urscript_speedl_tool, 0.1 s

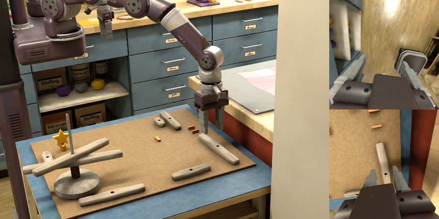R 113 661 1365, 0 100 -1, 90 0 44, 44. L -325 607 2382, 0 100 0, 40 0 -92, 94. Base. Camera 737, -2 40 92, 100 5 0

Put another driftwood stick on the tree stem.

speedl(in_tool([0.004, 0.003, 0.130, 0.00, 0.00, 0.00]), a=5) # right
rq_move(135) # right
speedl(in_tool([0.000, 0.000, 0.000, 0.00, 0.00, 0.00]), a=5) # left
rq_move(0) # left
set_base([0.000, 0.000, 0.00])
